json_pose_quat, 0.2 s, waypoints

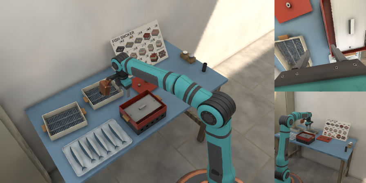R 697 291 948, 0 0 -100, -97 -24 0, 70. Base. Camera -237 556 1933, 65 -24 -72, -38 -92 -3
{"arm": {"position": [0.697, 0.291, 0.948], "rotation": [0.000, 0.787, -0.616, 0.000], "gripper": 0.070}, "base": [0.000, 0.000, 0.000]}

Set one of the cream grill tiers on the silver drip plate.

{"arm": {"position": [0.800, 0.356, 0.938], "rotation": [-0.004, 0.796, -0.605, 0.000]}}
